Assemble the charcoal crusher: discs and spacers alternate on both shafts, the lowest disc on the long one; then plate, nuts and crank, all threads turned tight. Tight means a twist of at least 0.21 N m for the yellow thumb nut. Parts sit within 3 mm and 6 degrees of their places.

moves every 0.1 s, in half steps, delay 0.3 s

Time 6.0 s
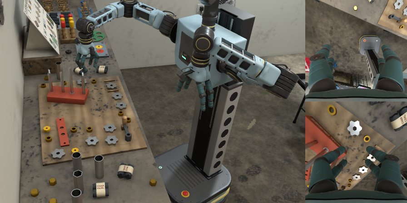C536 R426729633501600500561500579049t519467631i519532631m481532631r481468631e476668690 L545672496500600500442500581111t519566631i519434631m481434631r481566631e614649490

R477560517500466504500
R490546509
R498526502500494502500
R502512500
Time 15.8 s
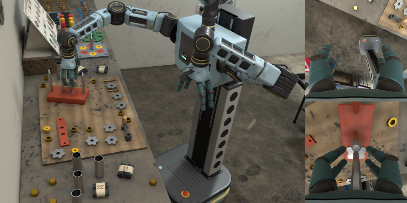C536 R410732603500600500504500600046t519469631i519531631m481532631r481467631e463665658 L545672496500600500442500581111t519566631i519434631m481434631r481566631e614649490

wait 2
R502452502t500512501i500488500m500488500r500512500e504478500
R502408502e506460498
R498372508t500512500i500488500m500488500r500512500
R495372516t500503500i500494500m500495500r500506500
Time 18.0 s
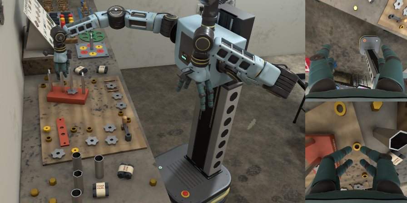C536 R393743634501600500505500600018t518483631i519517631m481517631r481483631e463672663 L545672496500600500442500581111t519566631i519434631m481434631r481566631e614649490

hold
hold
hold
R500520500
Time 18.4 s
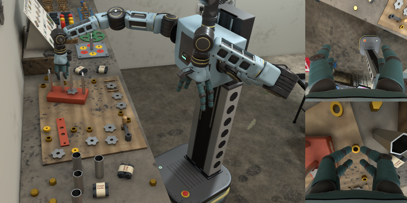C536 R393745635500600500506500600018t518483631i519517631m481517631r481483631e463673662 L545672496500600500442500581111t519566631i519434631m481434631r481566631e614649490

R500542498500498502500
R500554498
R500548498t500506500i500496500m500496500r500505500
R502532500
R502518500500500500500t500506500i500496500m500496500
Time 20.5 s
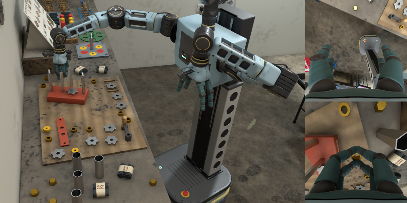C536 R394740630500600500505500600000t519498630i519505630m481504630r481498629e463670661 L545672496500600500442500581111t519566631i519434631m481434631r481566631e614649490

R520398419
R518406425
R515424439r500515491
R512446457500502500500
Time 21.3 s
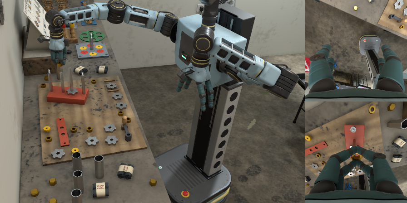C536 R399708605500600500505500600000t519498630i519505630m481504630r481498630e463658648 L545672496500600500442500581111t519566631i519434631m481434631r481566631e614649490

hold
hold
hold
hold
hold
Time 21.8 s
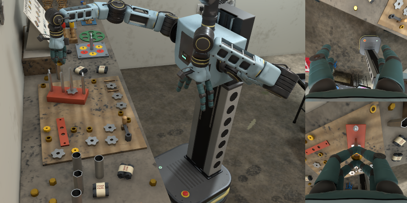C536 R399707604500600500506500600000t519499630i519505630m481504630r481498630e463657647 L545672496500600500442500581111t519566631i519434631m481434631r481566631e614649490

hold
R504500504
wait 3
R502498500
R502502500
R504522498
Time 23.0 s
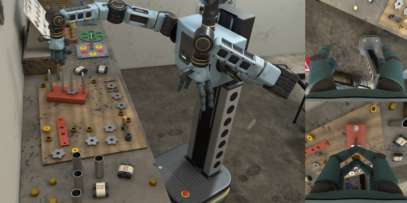C536 R399709604500600500506500600000t519498630i519505630m481504630r481498629e463658647 L545672496500600500442500581111t519566631i519434631m481434631r481566631e614649490

R502534502
R502542502
R502550502
R502558502e498518494
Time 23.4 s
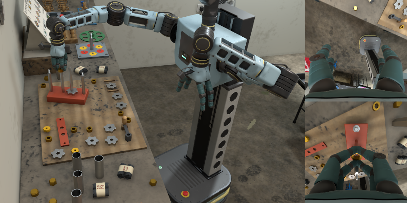C536 R399717604500600500506500600000t519498630i519505630m481504630r481498629e462661648 L545672496500600500442500581111t519566631i519434631m481434631r481566631e614649490

R502560502
R504560502
R504556502
R502544502
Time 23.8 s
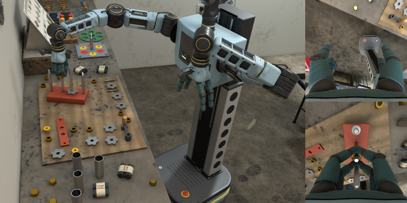C536 R399726604500600500506500600000t519498630i519505630m481504630r481498629e462664648 L545672496500600500442500581111t519566631i519434631m481434631r481566631e614649490

R502526502i500485492
Rt499504497i500490495m500491495r500508495
R502502502t499494500i500502499m500502499r500496499
Rt499486501i500510501m500511501r500487501
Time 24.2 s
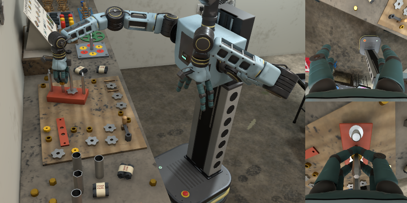C536 R399735604500600500506500600000t519498630i519505630m481504630r481498629e462667648 L545672496500600500442500581111t519566631i519434631m481434631r481566631e614649490

Rt500485502i500513502m500513502r500485502
Rt500487501i500513502m500513502r500485502
Rt500495501i500506501m500506501r500493501
Rt500500501i500502500m500502500r500499500
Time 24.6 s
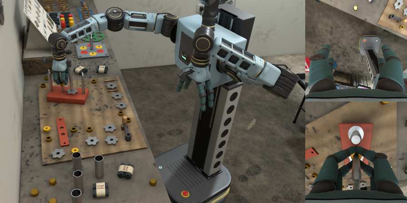C536 R399736604500600500506500600003t518490630i519509630m481509630r481492629e462668648 L545672496500600500442500581111t519566631i519434631m481434631r481566631e614649490

Rt500502500i500499500m500499500
hold
Rr500501500
hold
hold
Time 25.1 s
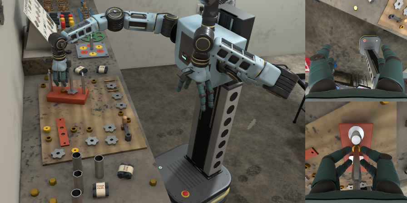C536 R399736604500600500506500600017t519484631i519516631m481516631r481483631e462668648 L545672496500600500442500581111t519566631i519434631m481434631r481566631e614649490

R504454500t500499500i500501500m500501500r500499500
R504408502
R504368502
R508364508
R519378521
R534404538
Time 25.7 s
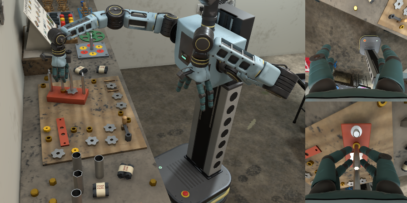C536 R399727604500600500506500600018t519483631i519517631m481517631r481483631e462666648 L545672496500600500442500581111t519566631i519434631m481434631r481566631e614649490

R549454557
R562502571
R568550579
R568580581e530528607
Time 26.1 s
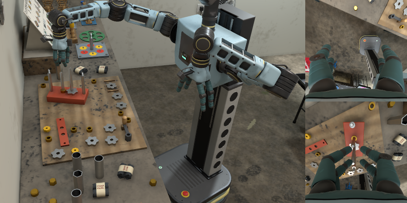C536 R403707607499600500506500600018t519483631i519517631m481517631r481483631e463657653 L545672496500600500442500581111t519566631i519434631m481434631r481566631e614649490

R568596577
R568602577
R568600575500498498500
R566600575
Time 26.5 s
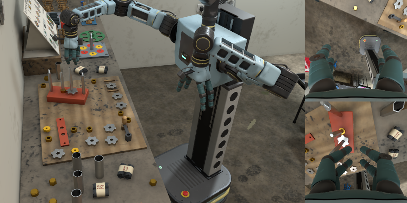C536 R413715620499600500506500600018t519483631i519517631m481517631r481483631e467659672 L545672496500600500442500581111t519566631i519434631m481434631r481566631e614649490

R564596573
R562590567
R549570553500500498500
R536550538
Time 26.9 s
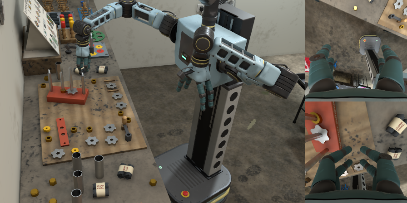C536 R424732633499600500505500600018t519483631i519517631m481517631r481483631e474667688 L545672496500600500442500581111t519566631i519434631m481434631r481566631e614649490

R521528521
R511512509
hold
hold
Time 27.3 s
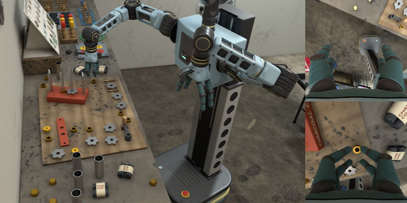C536 R431744642500600500505500600018t519483631i519517631m481517631r481483631e482673697 L545672496500600500442500581111t519566631i519434631m481434631r481566631e614649490

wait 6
R500498498
hold
hold
hold
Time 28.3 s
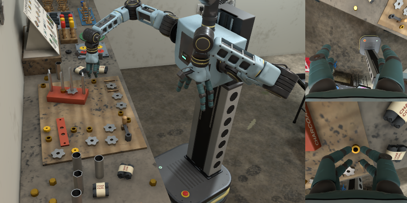C536 R432745643500600500505500600018t519483631i519517631m481517631r481483631e483674698 L545672496500600500442500581111t519566631i519434631m481434631r481566631e614649490

hold
R502524500
R502546500
R502558500
R502550500t500505500i500495500m500495500r500504500
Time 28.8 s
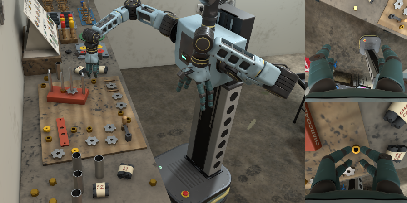C536 R432745642500600500505500600018t519483631i519517631m481517631r481483631e482673697 L545672496500600500442500581111t519566631i519434631m481434631r481566631e614649490

R502532502
R502516500r500504500
R502506502t500505500i500495500m500495500r500504500
R502502500t500505500i500495500m500495500r500504500
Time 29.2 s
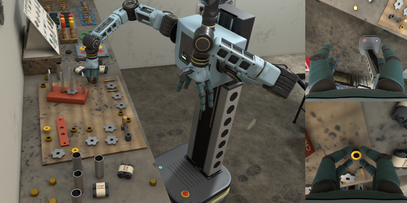C536 R432754642501600500505500600014t519485631i519515631m481515631r481484631e480674696 L545672496500600500442500581111t519566631i519434631m481434631r481566631e614649490

Ri500495500m500495500r500504500
Rt500505500i500495500m500495500r500504500
Rt500504500i500495500m500499500r500504500
Rm500501500r500505500
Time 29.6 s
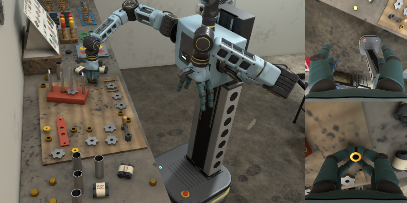C536 R432756642500600500505500600003t519491631i519510631m481510631r481489631e480674695 L545672496500600500442500581111t519566631i519434631m481434631r481566631e614649490

Rt500503498i500495497m500494497r500505498
R500492498t500507496i500489494m500488494r500509495
R493462484t500510495i500485492m500483493r500513493
R482426467r500512494
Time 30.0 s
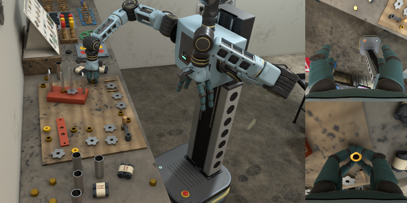C536 R432756642500600500505500600000t519494632i519507632m481509631r481493631e480674695 L545672496500600500442500581111t519566631i519434631m481434631r481566631e614649490

R471402447498500502500
R467396436i500485493m500486493r500513494
R462396430t500511495i500483492m500484492r500515493
R460396428t500512494i500481490m500483490r500517491
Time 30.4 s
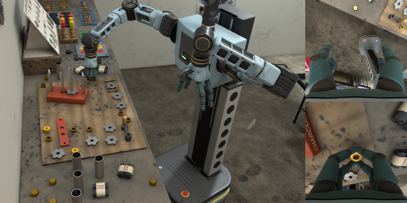C536 R430749639500600500505500600000t519495630i519506631m481505630r481494630e479673694 L545672496500600500442500581111t519566631i519434631m481434631r481566631e614649490

R460396428m500482490r500518491
R460396426
R462396426
R462400426
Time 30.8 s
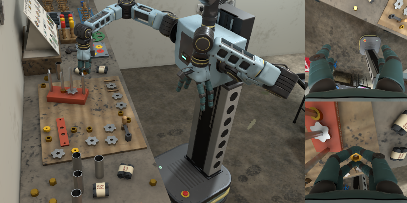C536 R423731627500600499505501600000t519497630i519504630m481502629r481496630e474668687 L545672496500600500442500581111t519566631i519434631m481434631r481566631e614649490

R462412426
R462428430r500515491
R467454440
R478480457
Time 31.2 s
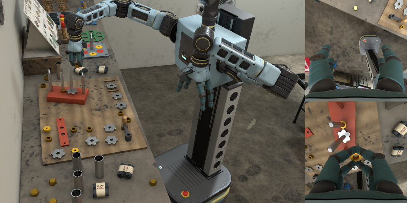C536 R416714615500600500505500600000t519497630i519504630m481502629r481496630e468661674 L545672496500600500442500581111t519566631i519434631m481434631r481566631e614649490

R487496477
R495500490
hold
hold
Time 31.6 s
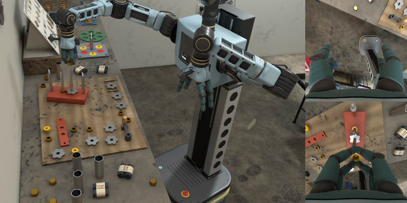C536 R411707604500600500505500600000t519497630i519504630m481502629r481496629e464657661 L545672496500600500442500581111t519566631i519434631m481434631r481566631e614649490

R502498502500502500500
hold
hold
hold
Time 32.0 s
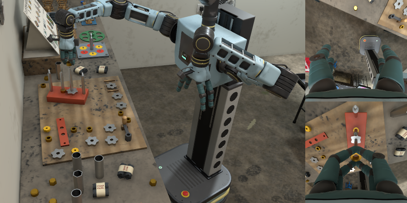C536 R410707604500600499505501600000t519497630i519504630m481502629r481496629e464657659 L545672496500600500442500581111t519566631i519434631m481434631r481566631e614649490

hold
hold
R502500502
R502500504
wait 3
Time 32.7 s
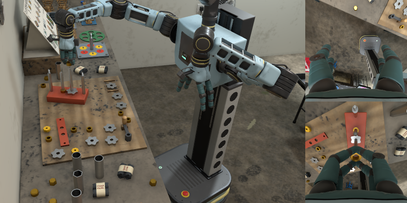C536 R410707604500600500506500600000t519497630i519504630m481502629r481496629e464657659 L545672496500600500442500581111t519566631i519434631m481434631r481566631e614649490

R502508500
R504516498500500502500
R504526498
R504530500
R502544502
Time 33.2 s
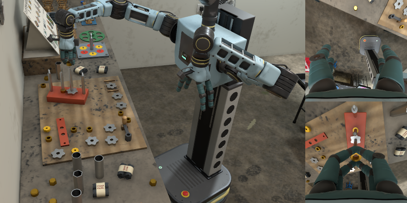C536 R410707604500600500506500600000t519497629i519504630m481502629r481496629e464657659 L545672496500600500442500581111t519566631i519434631m481434631r481566631e614649490

R502558502
R500570502
R500576502e496520496
R500576502
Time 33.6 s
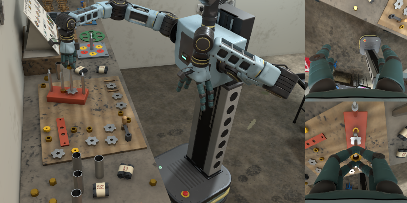C536 R411713604499600500506500600000t519497629i519504630m481502629r481496629e464659660 L545672496500600500442500581111t519566631i519434631m481434631r481566631e614649490

R502572502
R502552502
R500532502r500515492
Rt499504497i500490494m500492495r500509495
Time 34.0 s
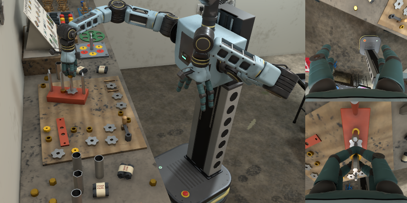C536 R411725604499600500506500600000t519497629i519504630m481502629r481496629e463663660 L545672496500600500442500581111t519566631i519434631m481434631r481566631e614649490

R502504502t499494501i500502499m500504500r500497500
Rt499488502i500511501m500513502r500489502
Rt499486502i500514502m500515502r500487502
Rt500488501i500514502m500514502r500488502
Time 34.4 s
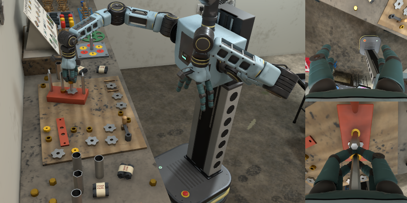C536 R411732604499600500506500600000t519497629i519503630m481502629r481496629e463665660 L545672496500600500442500581111t519566631i519434631m481434631r481566631e614649490

R502498500t500495501i500507501m500506501r500494501
Rt501500500i500502500r500499500
Rt500502500m500499500
Ri500499500
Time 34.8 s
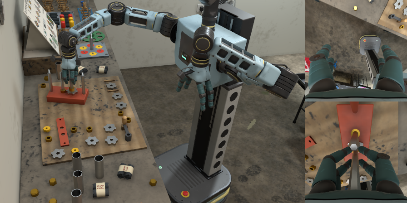C536 R411733604499600500506500600015t518484631i519515631m481515631r481485631e463666660 L545672496500600500442500581111t519566631i519434631m481434631r481566631e614649490

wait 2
R502452502502500498500t500488500i500511500m500512500r500489500
R502408502t500482500i500518500m500518500r500482500
R504374502500502498500
R512376507500506500500
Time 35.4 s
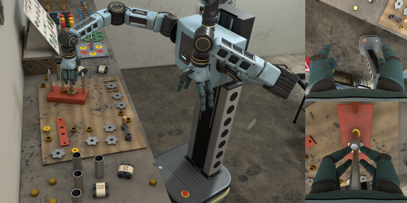C536 R411732604499600500506500600017t519484631i519517631m481516631r481483631e463666660 L545672496500600500442500581111t519566631i519434631m481434631r481566631e614649490

R527400515500518500500
R541432526502528500500
R554470535500538498500t500499500
R562500541500544498500
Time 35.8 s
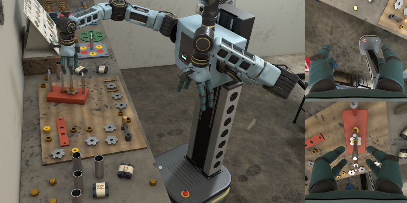C536 R411713604500600500508500600051t519466631i519533631m481533631r481467631e464660660 L545672496500600500442500581111t519566631i519434631m481434631r481566631e614649490

R566526543500548498500
R568542544500548498500e526516569
R570556544500548498500
R570564544500550498500
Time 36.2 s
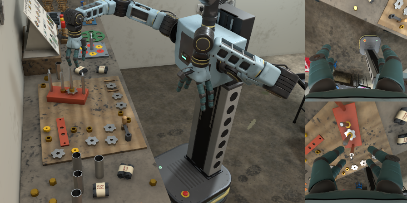C536 R420708610500600500529500596053t519466631i519534631m481534631r481466631e466658669 L545672496500600500442500581111t519566631i519434631m481434631r481566631e614649490

R570570542500550498500
R570574544500550498500
R570574542500548498500
R570574544500548498500
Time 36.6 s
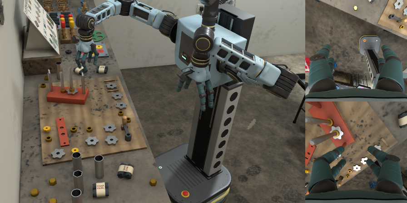C536 R431717617499600500555500583053t519465631i519534631m481534631r481466631e471662681 L545672496500600500442500581111t519566631i519434631m481434631r481566631e614649490

R570574542500548498500
R568572542500548500500
R566570541502546500500
R562564539502544500500
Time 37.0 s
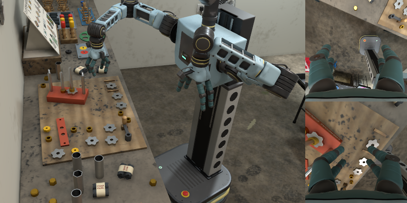C536 R443730625500600500577500564053t519465631i519534631m481534631r481466631e477668692 L545672496500600500442500581111t519566631i519434631m481434631r481566631e614649490

R550552531500536498500
R537536524500526498500
R521520513
R510508505500506500500
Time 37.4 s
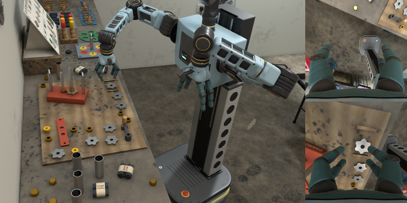C536 R453742632500600501591500541053t519465631i519534631m481534631r481466631e484674699 L545672496500600500442500581111t519566631i519434631m481434631r481566631e614649490

R504502502
hold
hold
hold
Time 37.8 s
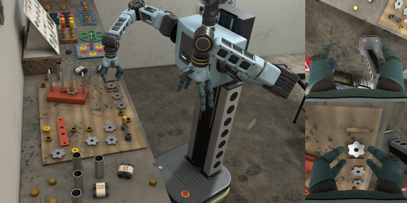C536 R457746634500600500594500533053t519465631i519534631m481534631r481466631e488676702 L545672496500600500442500581111t519566631i519434631m481434631r481566631e614649490

hold
R502524498
R502548498
R504558498
R502550500t500505500i500495500m500495500r500505500
R502532500
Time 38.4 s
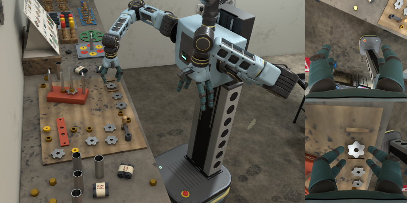C536 R457747634500600500594500533053t519465631i519534631m481534631r481466631e488676702 L545672496500600500442500581111t519566631i519434631m481434631r481566631e614649490

R502518502t500505500i500495500m500495500r500505500
Rt500505500i500495500m500498500r500505500
R502502500t500503499i500496499m500496499r500504499
Rt500508498i500487497m500486497r500513497
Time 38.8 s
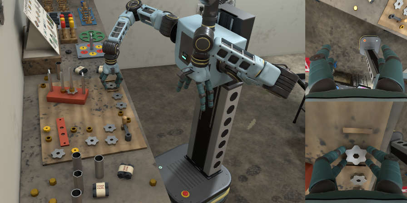C536 R457756633500600500594500533046t519469631i519531631m481531631r481469631e485676700 L545672496500600500442500581111t519566631i519434631m481434631r481566631e614649490

Rt500513496i500478493m500477493r500521494
Rt500515496i500475493m500475493r500524493
Ri500476493m500476493
Ri500477493
R498494500500498500500
R482464493500490500500
R461428482500478500500
R442404471500464500500
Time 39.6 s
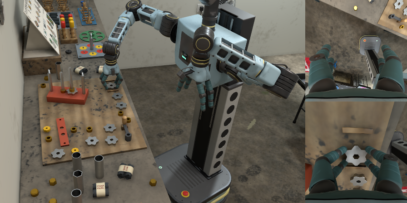C536 R457756633500600500594500533040t519472630i519528631m481529631r481471631e485676700 L545672496500600500442500581111t519566631i519434631m481434631r481566631e614649490

R430398464500456500500
R422400460500452502500
R418402458500452502500
R416402458500452502500
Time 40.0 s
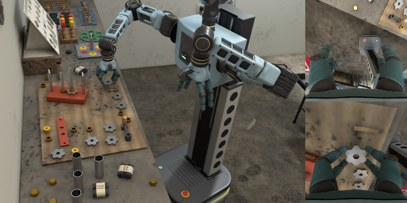C536 R452747631500600500590500543040t519472630i519528631m481529631r481471631e483674698 L545672496500600500442500581111t519566631i519434631m481434631r481566631e614649490

R416402458500452500500e454458434
R418404458498450500500e460454434
R418406458498450502500
R418414460500450502500
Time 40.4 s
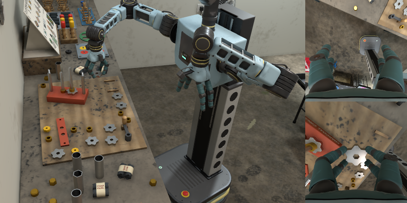C536 R438731624500600500575500566040t519472630i519528631m481529631r481471631e476669690 L545672496500600500442500581111t519566631i519434631m481434631r481566631e614649490

R418424460500450502500
R418444460500450502500
R418464460500450502500
R420480460500452504500
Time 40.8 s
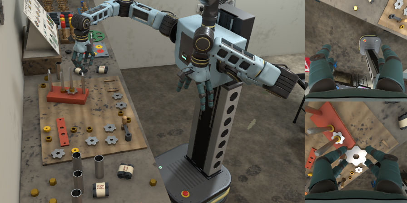C536 R423715617501600500552500585040t519472630i519528631m481529631r481471631e469662678 L545672496500600500442500581111t519566631i519434631m481434631r481566631e614649490

R424492462500454502500
R436498469500462504500
R453502478500472502500
R473502489500484504500
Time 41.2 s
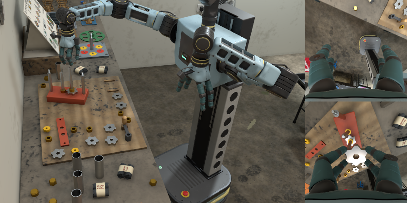C536 R409707609501600500525500597040t519472630i519528631m481529631r481471631e464658662 L545672496500600500442500581111t519566631i519434631m481434631r481566631e614649490

R488502497500492502500
hold
hold
R502498502500500502500
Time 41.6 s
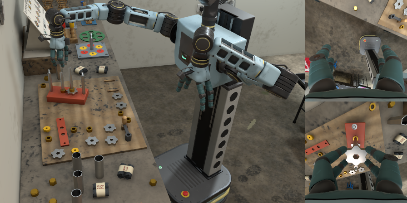C536 R400707604501600500507500600040t519472630i519528631m481529631r481471631e463659648 L545672496500600500442500581111t519566631i519434631m481434631r481566631e614649490

hold
hold
hold
R504522500
